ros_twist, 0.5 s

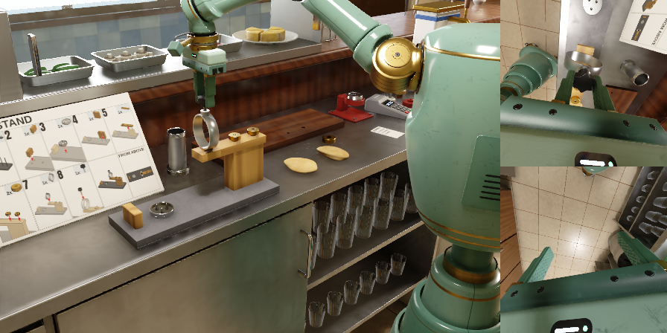R 335 -340 1183, 0 0 -100, 22 98 0, 110. L -46 664 1181, 0 0 -100, 67 75 0, 31. Base. Camera -1147 356 1557, 89 16 -43, 18 -98 1

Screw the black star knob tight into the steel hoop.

right_twist: {linear: {x: 0.000, y: 0.000, z: 0.000}, angular: {x: 0.00, y: 0.00, z: 0.00}}
right_gripper: {position: 0.110}
left_twist: {linear: {x: -0.001, y: 0.001, z: -0.002}, angular: {x: 0.00, y: 0.01, z: -2.15}}
left_gripper: {position: 0.016}
cmd_vel: {linear: {x: 0.000, y: 0.000}, angular: {z: 0.000}}
